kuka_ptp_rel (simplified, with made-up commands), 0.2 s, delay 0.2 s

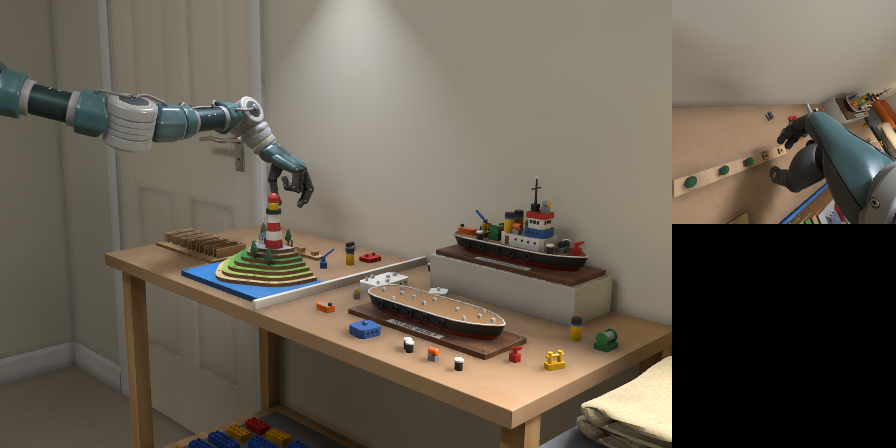R joints 64 53 -58 56 40 -71 65, 653 -530 927, 1 2 -100, 51 -86 -2, 36, tips 15 21 124, 24 72 125, 6 72 126, -10 40 66, -21 39 60. Torso joints 722. Base. Camera -860 -1632 1279, 82 53 -21, 54 -84 0

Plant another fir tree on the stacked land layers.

PTP_REL {A1 -0.46, A2 -0.67, A3 0.00, A4 -0.85, A5 -0.35, A6 0.72, A7 0.28}
GRIP(36.0)
